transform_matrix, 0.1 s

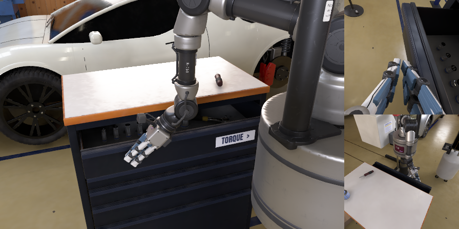R 405 400 884, 22 65 -73, 95 -32 0, 14. Camera -458 539 1481, 85 -27 -45, -32 -95 -2
matrix: 0.231 0.948 0.219 0.405 0.694 -0.318 0.646 0.400 0.682 0.003 -0.732 0.884; gripper: 0.014

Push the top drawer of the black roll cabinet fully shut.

matrix: 0.301 0.908 0.293 0.452 0.659 -0.420 0.624 0.400 0.690 0.005 -0.724 0.884
